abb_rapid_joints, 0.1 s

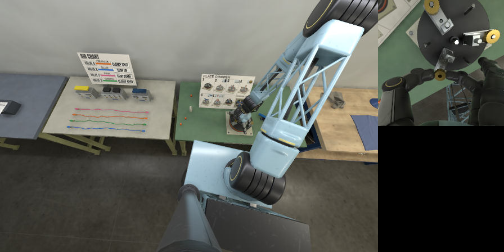R joints 11 52 5 131 40 -4 72, 503 -48 123, 2 2 -100, -50 -87 -2, 20, tips 0 -25 158, 30 95 176, 0 19 160, -30 108 170. Torso joints 845. Camera -4 216 1071, 37 9 -92, 23 -97 0
MoveAbsJ [11.4,51.6,4.8,130.9,39.9,-4.1,71.8], vmax, fine, tool0;
g_MoveTo 20.0;
Set_thumb [0.0,-24.7,158.0];
Set_index [30.3,94.6,176.0];
Set_middle [0.0,18.6,159.6];
Set_ring [-30.3,108.4,170.0];
Set_torso [845.0];

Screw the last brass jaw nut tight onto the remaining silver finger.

MoveAbsJ [8.3,51.7,2.2,130.4,41.0,-2.9,72.1], vmax, fine, tool0;
g_MoveTo 5.0;
Set_thumb [0.0,-19.4,156.1];
Set_index [30.3,94.6,176.1];
Set_middle [0.0,8.9,154.8];
Set_ring [-30.3,109.0,169.5];
